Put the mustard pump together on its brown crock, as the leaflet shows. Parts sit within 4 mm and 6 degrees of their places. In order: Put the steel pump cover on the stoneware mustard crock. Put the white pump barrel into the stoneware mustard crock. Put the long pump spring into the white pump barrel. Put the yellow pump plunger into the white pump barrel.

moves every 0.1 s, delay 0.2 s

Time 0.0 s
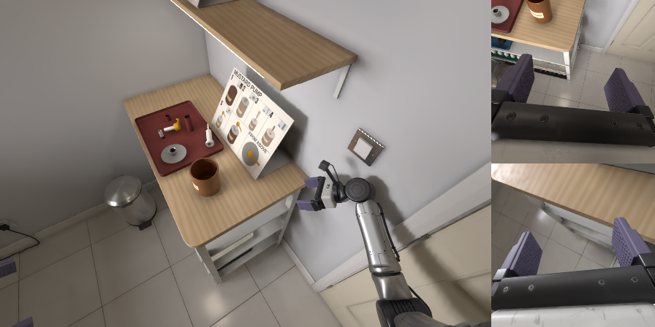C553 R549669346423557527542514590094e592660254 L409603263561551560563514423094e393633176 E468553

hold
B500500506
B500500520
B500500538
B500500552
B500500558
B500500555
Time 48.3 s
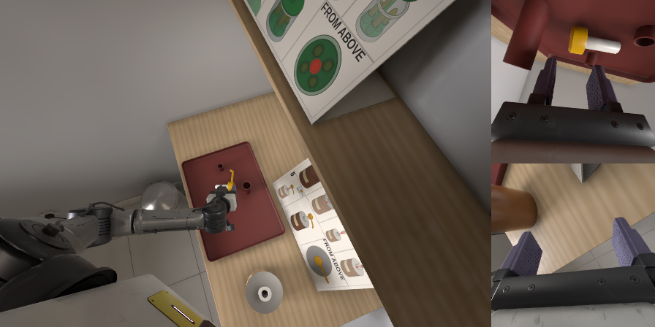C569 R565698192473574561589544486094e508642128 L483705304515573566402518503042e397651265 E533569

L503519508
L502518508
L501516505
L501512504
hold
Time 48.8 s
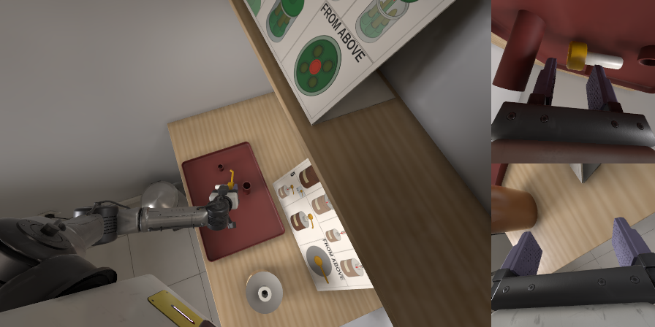C569 R565698192473574561589544486094e508642128 L484712307515573566402518503042e400652266 E533569

L500502501
hold
hold
L500499500500500500460
L500499500500500500460
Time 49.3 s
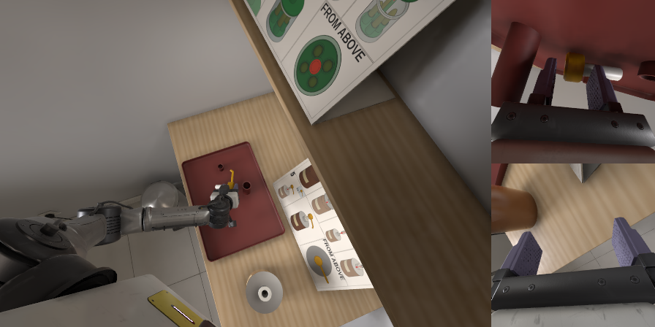C569 R565698192473574561589544486094e508642128 L484716308515573566402518503042e401652266 E533569

L500500500500500500460
hold
L500500500500500500467
hold
hold
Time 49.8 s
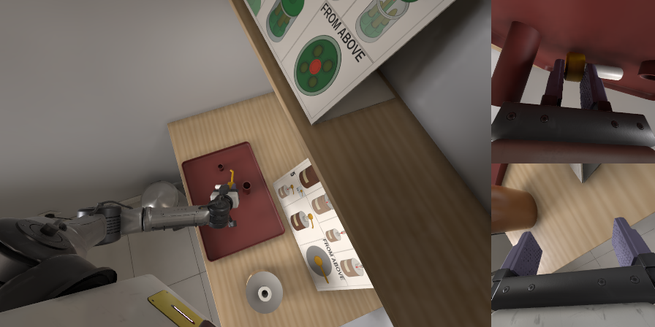C569 R565698192473574561589544486094e508642128 L484716308515573566402518503022e401652266 E533569

hold
L500498500
L500487500
L500473500
L500459500e489493509
L500451500499501500500e488492512
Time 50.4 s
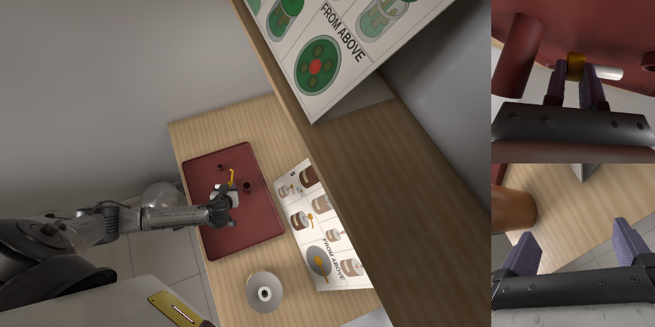C569 R565698192473574561589544486094e508642128 L484712308515573566402518503021e401652266 E533569

L503449496497504500500e489491513
L506453489493508499500e491490515
L509464483488514499500
L510475479484519499500
L512482476482522498500
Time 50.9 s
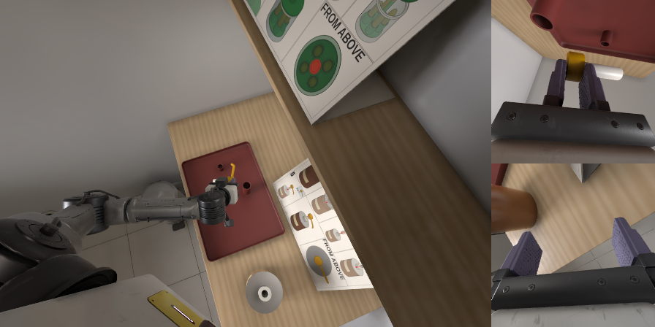C569 R565698192473574561589544486094e508642128 L486686304522578558403520510021e394647272 E533569

L512485474481522498500
L512486473481522498500
L513487472481522498500
L512488471481522498500
L512489470481522498500
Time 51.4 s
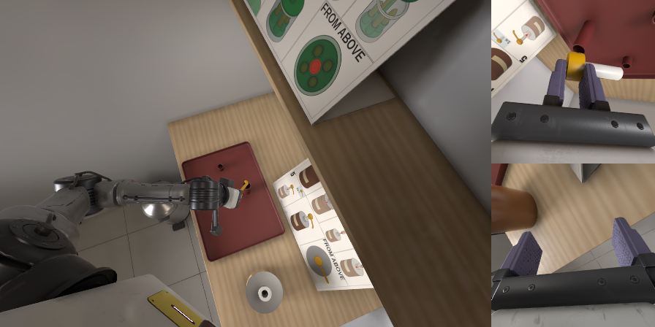C569 R565698192473574561589544486094e508642128 L492677290540590517414531540021e392641283 E533569

L511489470481522498500e512494520
L512490470481522498500
L511490470481522498500
L511491470481522498500
L511491470481522498500
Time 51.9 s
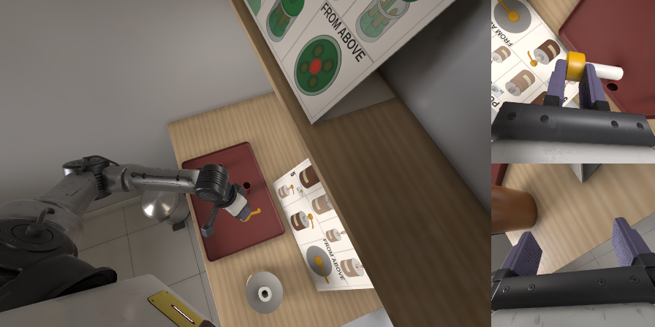C569 R565698192473574561589544486094e508642128 L497671276541587473433548556021e397638293 E533569

L511492470481522498500
L510492470481522498500
L509492470482522498500
L509493471482522498500
L509493472482522499500
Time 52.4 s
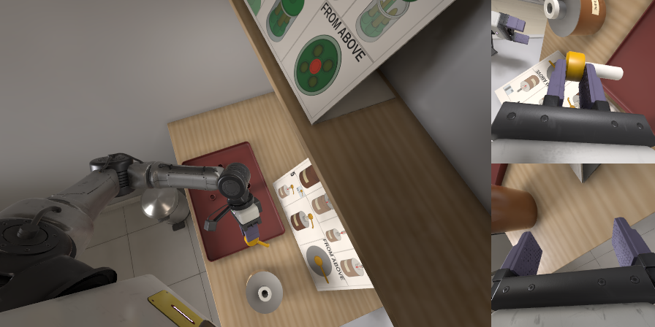C569 R565698192473574561589544486094e508642128 L503666259523569431460571557021e411641296 E533569

L508494472482522499500
L508494472482521498500
L508495473482521498500
L508495473482522498500
L509496474482522499500e542504486
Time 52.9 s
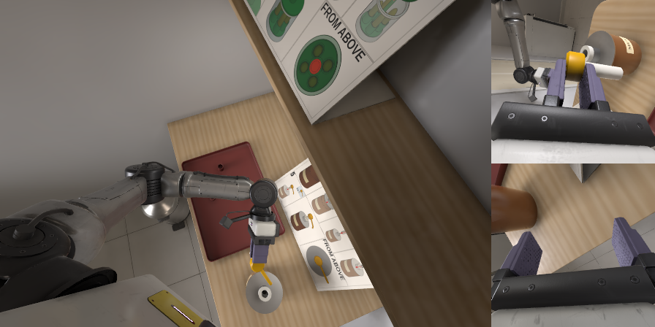C569 R565698192473574561589544486094e508642128 L508662242487537408485591538021e430647293 E533569

L508497474482522499500e545497494
L508499474483521498500e547492497
L509502476484519498500e546491494
L508507478488513499500e538493492
L507511483494508499500e527495492
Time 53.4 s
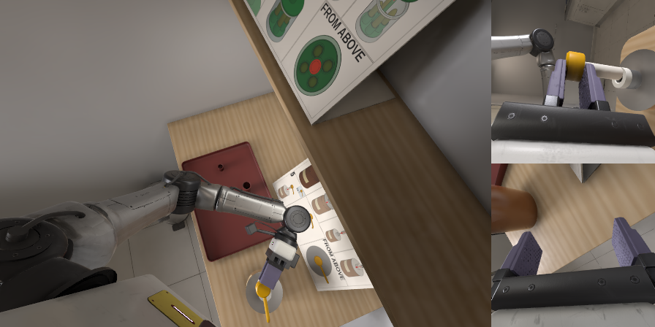C569 R565698192473574561589544486094e508642128 L512661228450506414498600508021e454647287 E533569

L503508491e514497495
L501503497e504498499
Le500499501
hold
L500500500499500500500
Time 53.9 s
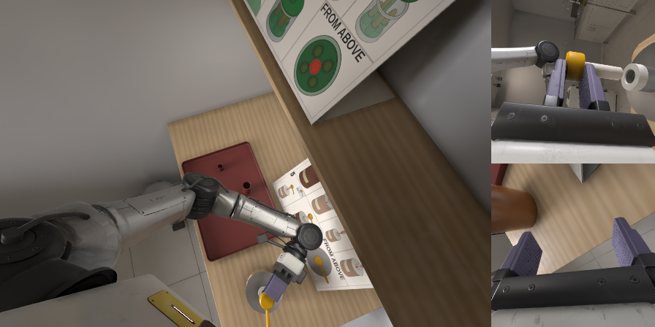C569 R565698192473574561589544486094e508642128 L514665222441500419500600500021e466645284 E533569

L501502500
L501504500e505497503
L501505501e506495505
L501505501499500501500e506496503
L501505500
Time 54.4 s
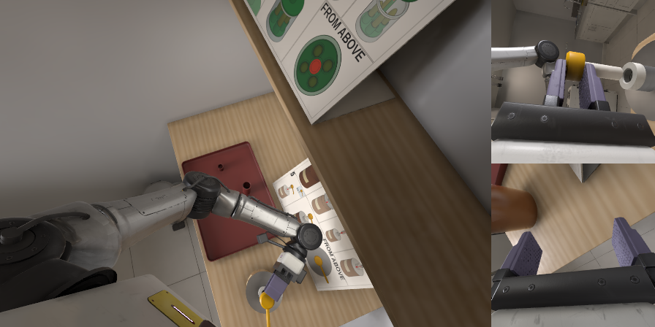C569 R565698192473574561589544486094e508642128 L515666222441499419500600499021e467644284 E533569

L500505500
L500505500
L500505500
L500505500
L500505500
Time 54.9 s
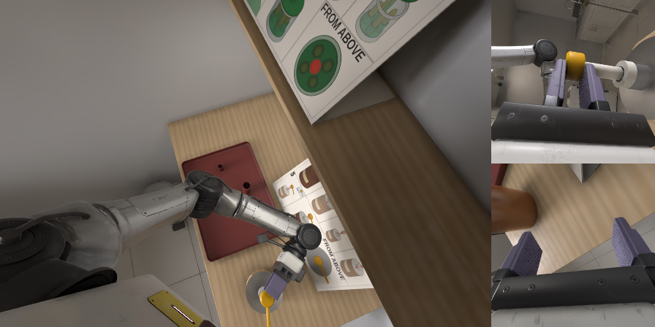C569 R565698192473574561589544486094e508642128 L515669222441498419499600498021e469644284 E533569

L500505500
L500505500
L500505500
L500505500
L500505500
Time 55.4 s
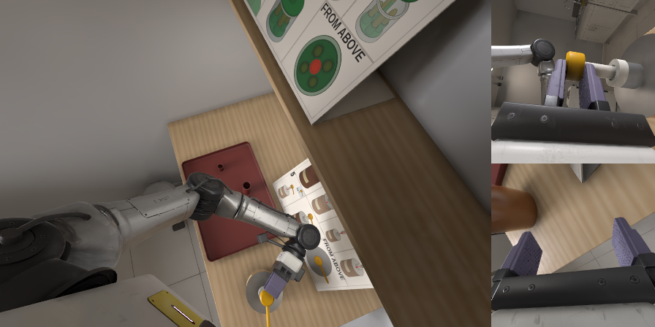C569 R565698192473574561589544486094e508642128 L515671222441498419499600498021e469644283 E533569

L500505500
L500505500
L500505500
hold
hold
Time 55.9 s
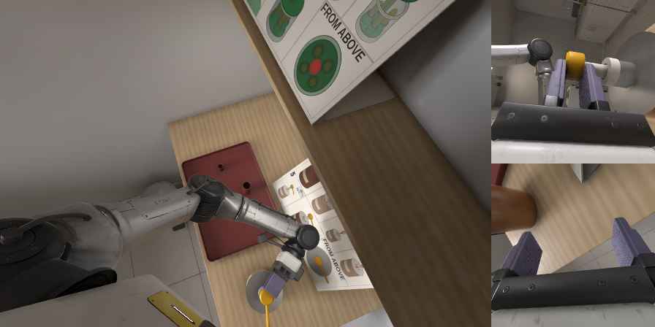C569 R565698192473574561589544486094e508642128 L515674222441498419499600498021e470644282 E533569

hold
L500500500
hold
hold
hold
L500500500500500500524
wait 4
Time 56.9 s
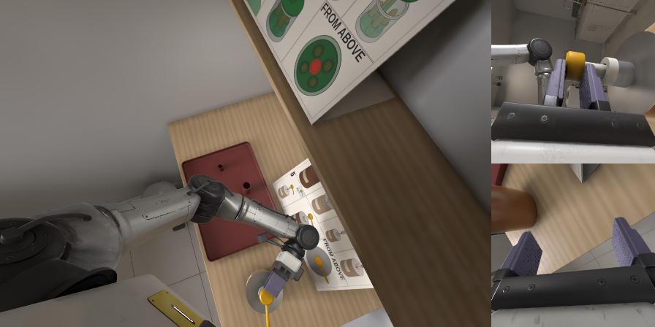C569 R565698192473574561589544486094e508642128 L515674222441498419499600498026e470644282 E533569

hold
L502500502
L506501508
L510501514e513490506
L511501515e515487508
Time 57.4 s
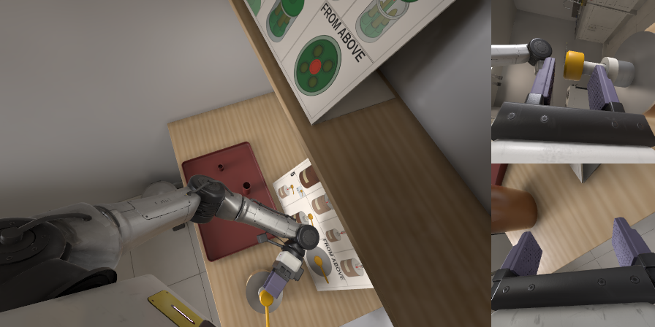C569 R565698192473574561589544486094e508642128 L515674222441498419499600498045e470644282 E533569

L509500512e511491505
L504500505
L501500501
hold
hold
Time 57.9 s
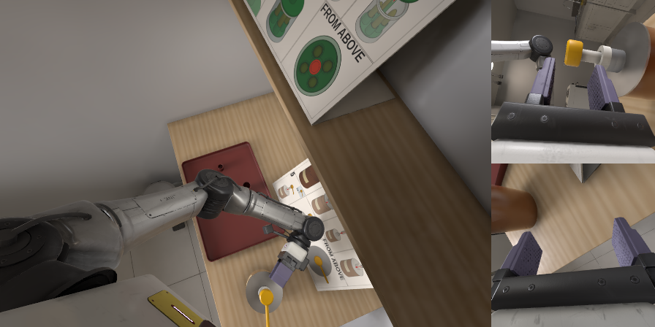C569 R565698192473574561589544486094e508642128 L520675228441498419499600498045e476640284 E533569

L495492503500500500540
L489483506500498500540
L482478512501496500540
L475476517500495500540
L470477521500494500540
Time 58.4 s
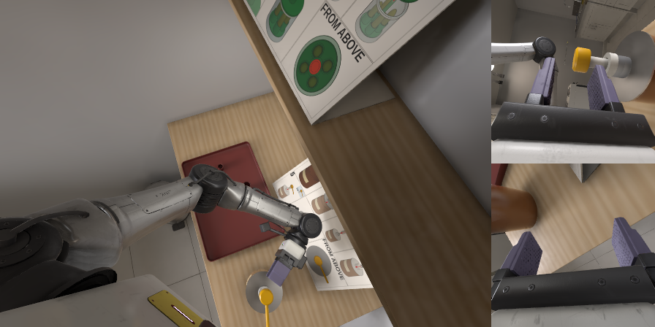C569 R565698192473574561589544486094e508642128 L517670230443498418499600498045e472640288 E533569

L466481522500494500539e454494530
L466487522499494500500e456492526
L469491521499494500500
L475495517
L482498512500498501500
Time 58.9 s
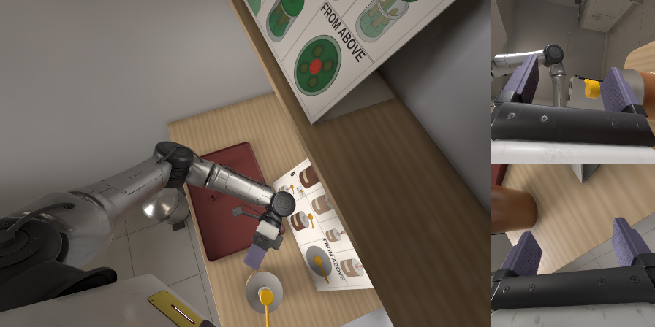C569 R565698192473574561589544486094e508642128 L502660240451499413500600499083e449638303 E533569

L491500506
hold
hold
hold
hold
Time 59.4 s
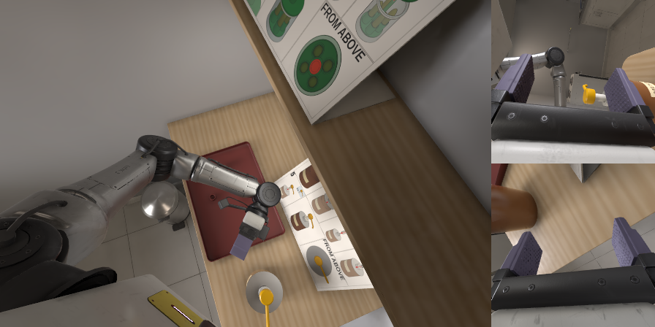C569 R565698192473574561589544486094e508642128 L493659246455498411499600499094e439636307 E533569

hold
hold
hold
hold
hold
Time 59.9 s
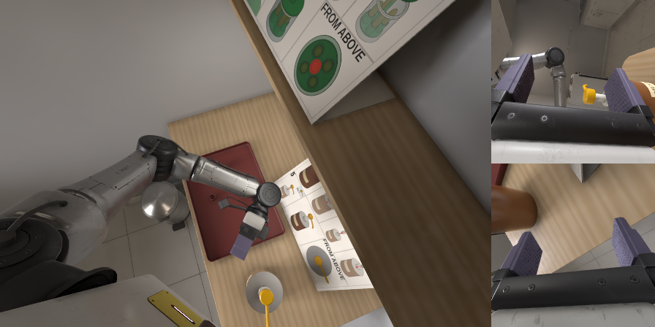C569 R565698192473574561589544486094e508642128 L493659246455498411499600498094e439636307 E533569

hold
hold
hold
hold
hold
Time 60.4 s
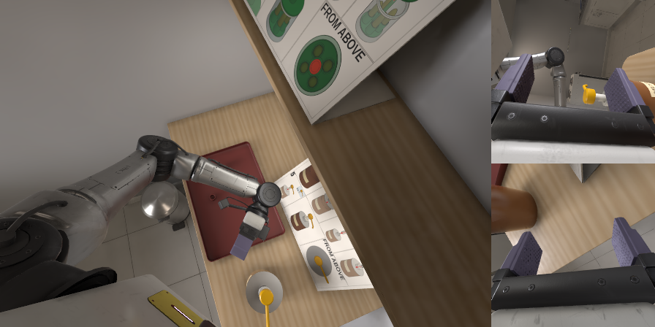C569 R565698192473574561589544486094e508642128 L493659246455498411499600498094e439636307 E533569

done
